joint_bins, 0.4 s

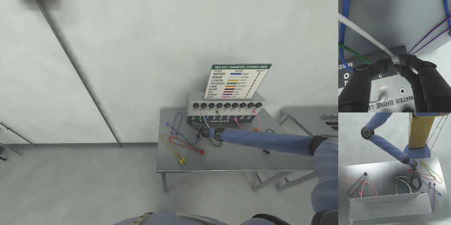R joints 55 54 -94 108 3 -50 16, 833 -258 939, 80 6 -60, 13 95 27, 3, tips 0 -14 175, 15 17 178, -15 6 177. Torso joints 926. Base. Camera 140 -9 1747, 73 -1 -68, -1 -100 0

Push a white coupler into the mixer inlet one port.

129 120 131 118 124 117 140 0 128 128 129 128 127 128 128 129 129 128 128 128 128
